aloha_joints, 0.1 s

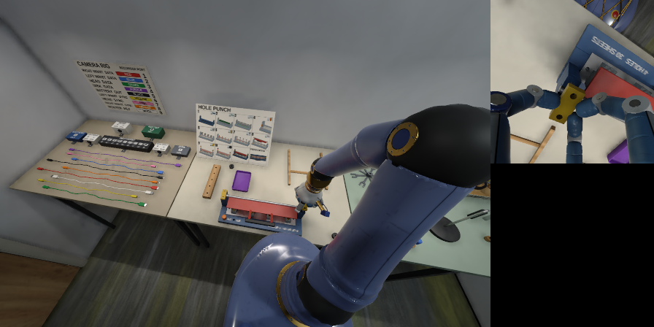R joints 20 18 18 138 -12 26 -82, 360 -14 115, -1 0 -100, 0 100 0, 16, tips 0 -23 132, 8 9 130, -9 9 130. Torso joints 572. Base. Camera 14 165 790, 61 11 -79, 18 -98 0
[0.341, 0.308, 0.316, 2.410, -0.207, 0.454, -1.427, 0.11, 0.000, -0.023, 0.132, 0.008, 0.009, 0.130, -0.009, 0.009, 0.130, 0.572, 0.000, 0.000, 0.000]

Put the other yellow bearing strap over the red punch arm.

[0.352, 0.325, 0.317, 2.413, -0.206, 0.429, -1.438, 0.00, 0.000, -0.015, 0.128, 0.006, 0.003, 0.126, -0.006, 0.003, 0.126, 0.572, 0.000, 0.000, 0.000]
